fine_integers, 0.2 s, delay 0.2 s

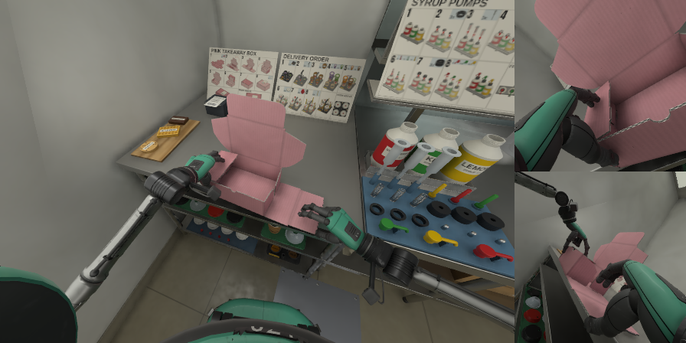R 371 -106 27, 44 64 -63, 35 53 77, 60, tips 15 9 124, 24 84 125, 6 84 126, -10 40 66, -21 39 59. L 486 210 68, 38 -2 -93, -91 15 -38, 93, tips 14 1 125, 24 -108 123, 6 -107 123, -10 -42 59, -21 -40 53. Base. Head 7 42. Camera 116 16 508, 68 9 -73, 12 -99 -1
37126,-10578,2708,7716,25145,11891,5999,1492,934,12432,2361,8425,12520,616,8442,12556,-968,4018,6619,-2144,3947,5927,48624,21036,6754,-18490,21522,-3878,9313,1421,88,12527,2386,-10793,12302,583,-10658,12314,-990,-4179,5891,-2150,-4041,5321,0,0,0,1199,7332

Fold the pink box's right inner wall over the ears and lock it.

38056,-8412,7680,7413,25333,11916,6023,1500,951,12433,2364,8452,12583,615,8455,12559,-1045,4018,6636,-2123,3944,5895,48520,21121,4916,-18832,21939,-3220,7805,1459,-237,12580,2348,-9653,12692,615,-9450,12559,-995,-4182,5904,-2117,-4042,5320,0,1,1,1203,7330
